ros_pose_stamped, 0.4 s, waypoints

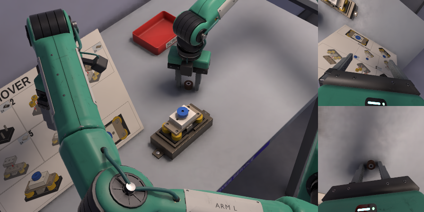R 524 -190 15, 0 1 -100, -98 -19 0, 42. L 661 181 251, 0 0 -100, 0 100 0, 110. Camera 172 745 1073, 28 -59 -76, -91 -42 -1
right_pose: {position: {x: 0.5244, y: -0.1897, z: 0.0150}, orientation: {x: -0.772, y: 0.636, z: 0.001, w: 0.003}}
right_gripper: {position: 0.0424}
left_pose: {position: {x: 0.6611, y: 0.1806, z: 0.2509}, orientation: {x: 0.000, y: -1.000, z: 0.000, w: 0.001}}
left_gripper: {position: 0.1100}

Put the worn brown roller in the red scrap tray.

right_pose: {position: {x: 0.5241, y: -0.1897, z: 0.0124}, orientation: {x: -0.772, y: 0.636, z: 0.001, w: 0.004}}
right_gripper: {position: 0.0024}
left_pose: {position: {x: 0.6610, y: 0.1810, z: 0.2509}, orientation: {x: 0.000, y: -1.000, z: 0.000, w: 0.000}}
